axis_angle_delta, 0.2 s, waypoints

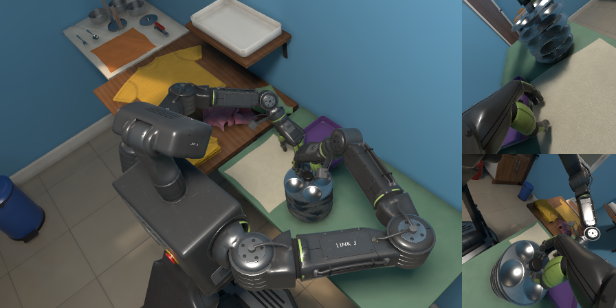R 395 -62 181, 0 0 -100, -24 97 0, 27, tips 15 25 124, 24 67 126, 6 66 125, -10 40 66, -22 39 60. L 514 123 24, -1 0 -100, -3 100 0, 41, tips 15 -19 125, 24 -74 125, 6 -74 125, -10 -40 66, -22 -39 60. Base. Camera -121 -529 1182, 33 55 -77, 72 -67 -18

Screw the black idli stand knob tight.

right position: 0.0 0.0 0.0; gripper: 0.9; thumb: 0.3 2.9 -0.9; index: -0.2 -1.5 -0.4; middle: 0.0 -1.2 -0.5; ring: 0.0 0.0 -0.3; little: 0.1 0.0 -0.3
left position: 0.0 0.0 0.0; gripper: 4.0; thumb: 0.0 0.0 0.0; index: 0.0 0.0 0.0; middle: 0.0 0.0 0.0; ring: 0.0 0.0 0.0; little: 0.0 0.0 0.0
base: 0.0 0.0 0.0
